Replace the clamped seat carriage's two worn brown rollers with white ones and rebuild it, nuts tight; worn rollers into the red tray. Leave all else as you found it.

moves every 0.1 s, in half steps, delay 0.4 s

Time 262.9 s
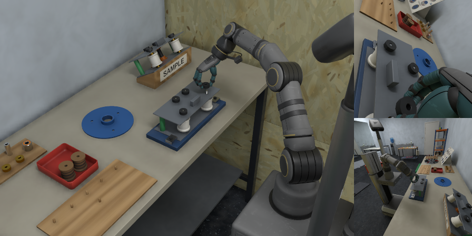C537 R522716591500600500403500476023t514521605i520557606m506557605e575669528

hold
hold
hold
R499500498
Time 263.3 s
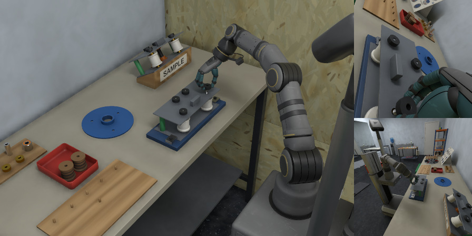C537 R523718592500600500403500475023t514521605i520557606m506557605e575670528

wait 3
R497506499
R497512499
R497520499
R498522501
R500518500
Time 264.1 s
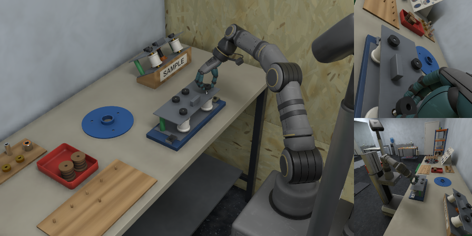C537 R522718592500600500403500475023t513521605i520557606m506557605e575670528

Rt500515496
hold
hold
hold
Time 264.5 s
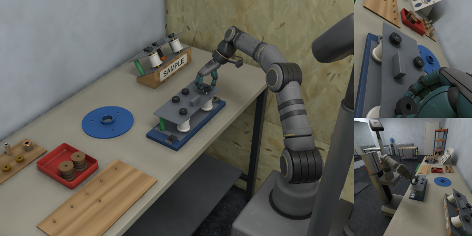C537 R522721592500600500403500475023t513521605i520557606m506557605e575670528

R500500500500520500500
R500500500500542500500
R500500500500574500500
R500500500500594500500t501511497i499494498m500495498
R500500500500580500500t501504499i500498499m500498499
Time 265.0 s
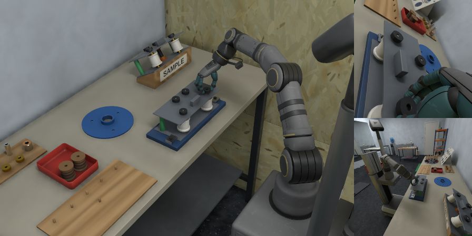C537 R522722592500600500403500475023t513521605i520557606m506557605e575670529

Rt501500500i500501500m500501500
Rt501499500i500502500
R500500500500508500500t501498500i500502500m500502500
Rt501498500i500503500m500502500
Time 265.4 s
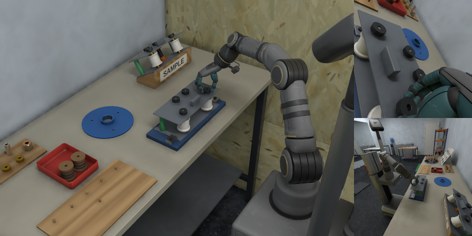C537 R522722592500600500401500511023t512521605i520556605m506557605e577663522

Rt501497500i500503500m500503500
Rm500502500
R497500507500502500500t500499500m500501500
R489500530500508500500t500501500i499500500
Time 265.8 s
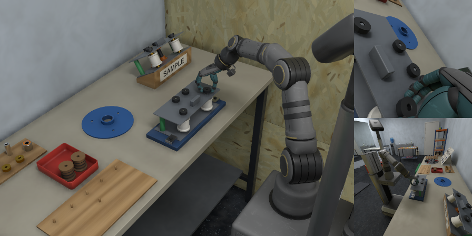C537 R522722592500600500404500526027t512519605i521559605m506559605e577659517

R478500545498514501500
R466498504500504500500
R467498445500488500500
R501498417501478502500t501504499
R537498431498480501500t507508499
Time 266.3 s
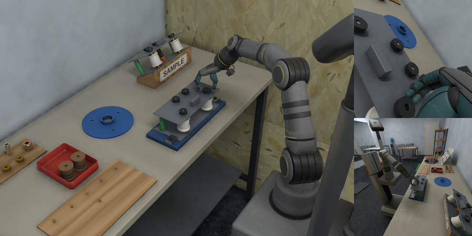C537 R522722593500600500404500529032t513516605i520561605m506561605e576660517

R559500501500496500500t509512499
R556502571500514500500t503504500
R509502591500522500500t500500501
R467502572500522500500m498492499
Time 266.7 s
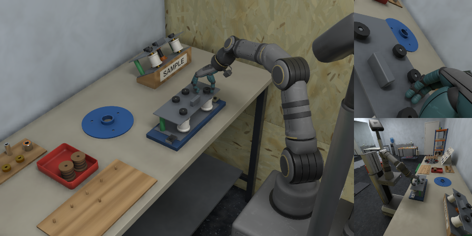C537 R519722588500600500403500524036t509512605i520561605m506561605e576659516

R443502498500504500500t499499500i499493499
R444500429500488500500i500497500m499498500
R491500409500478500500i500499500
R535498427500480500500m500501500
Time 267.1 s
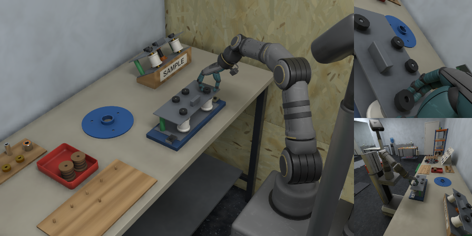C537 R525722595500600500404500529032t514519605i521565606m506563605e578660517

R556498500500496500500t509509500
R556500571500514500500t503504500
R509502591500522500500t501501500
R467504572499522498500m499492499
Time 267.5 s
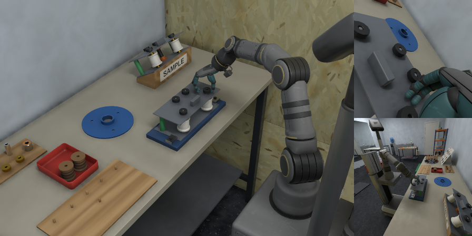C537 R519722588499600500403500525035t508513604i520560605m505560605e576659516

R443502498499504498500t499499500i498493499
R442500431500488500500i499498500m500499500
R491498409502478499500
R535500427500480500500t506504500
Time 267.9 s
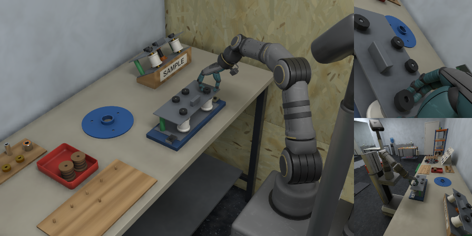C537 R525722595499600500404500529032t513519604i521565606m505563606e578660517

R556500500500496500500t510510500
R556502571500514500500t504504500
R509500591498522501500t501501500
R467502572500522500500m499492498
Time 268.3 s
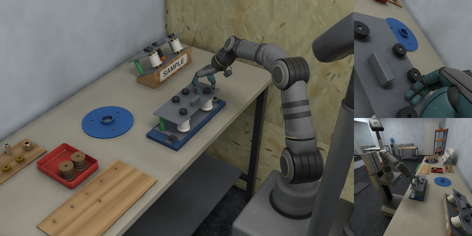C537 R519722588500600500403500525036t508512604i520561605m505561605e576659516

R443502498500504500500i499493499
R442500431500488500500i500498499m500499499
R491500409502478499500t499500500
R535500427500480500500t506504500m500501500
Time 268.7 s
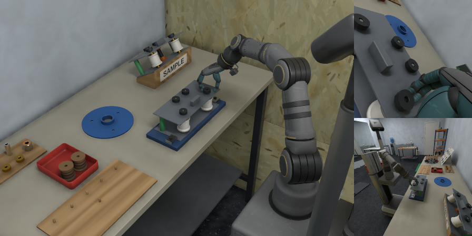C537 R525722595500600499404500529032t514518604i520564606m506563606e577660517

R558500499500496500500t509510500
R556500571500514500500t503504500m500500501
R509500591498522501500t501501500
R467502572499522498500m498492499
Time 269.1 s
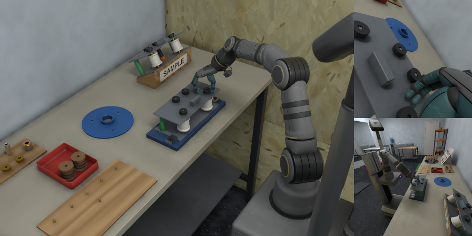C537 R519722588500600500403500525035t508512604i520560605m506560605e576659516

R444502500500504500500t499499500i499493500
R442500431500488500500i500498500m500499499
R491500409502478499500
R535500427500480500500t506504500m500501500
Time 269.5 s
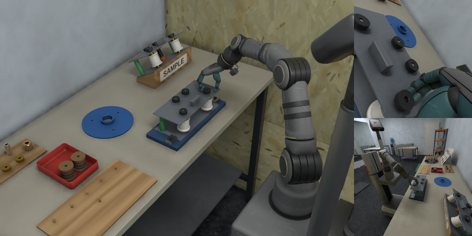C537 R525722595500600500404500529032t513519604i521564605m506563606e577660517

R558500499500496500500t510510500
R557500565500512500500t504504500
R519502562t501501500
R487504526499508498500m499492499
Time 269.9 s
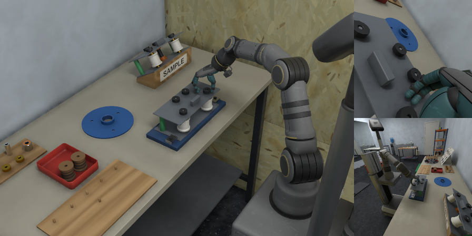C537 R519722588500600500403500525035t508512604i520560605m505560605e575659516

R478502496i498493500m500493499
Ri498493500m500498500
Ri499495500
R495500496i499498499m500501500
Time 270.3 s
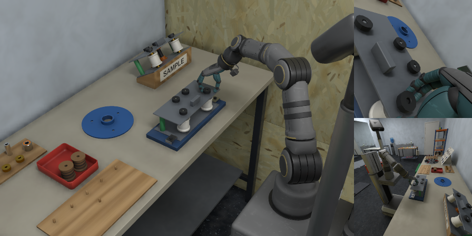C537 R525722593500600500404500527034t514519604i522567606m505563606e578659516

R497500499i500501500
hold
R496500505
R489500530500508500500
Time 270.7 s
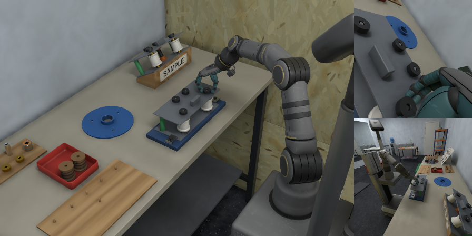C537 R522722592500600499404500527029t513518604i520559606m505560605e576659517

R479500546500512500500
R469500504501502502500t499501500
R467500445501488502500
R501500417501480502500t500505500
R537500431500482500500t506509500
